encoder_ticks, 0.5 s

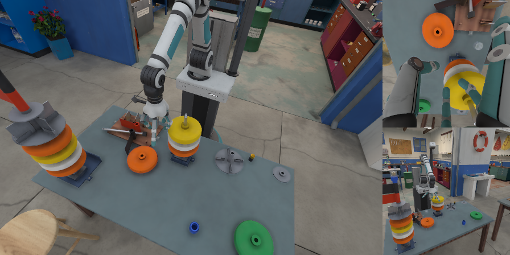R joints 4 14 112 1 54 -133, 531 -28 304, -1 1 -100, -63 78 1, 56, tips 0 -36 146, 113 -36 129, 21 29 146, -21 29 147, -113 -37 129. Torso joints 602. Base. Camera 1009 274 913, -65 -19 -74, -37 93 8
2091,2205,3323,2057,2667,534,56,0,-36,146,113,-36,129,21,29,146,-21,29,147,-113,-37,129,602,0,0,2048

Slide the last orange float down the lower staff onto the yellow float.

2156,2380,3286,2054,2525,539,56,0,-35,146,113,-37,129,21,29,146,-21,29,147,-113,-37,129,602,0,0,2048
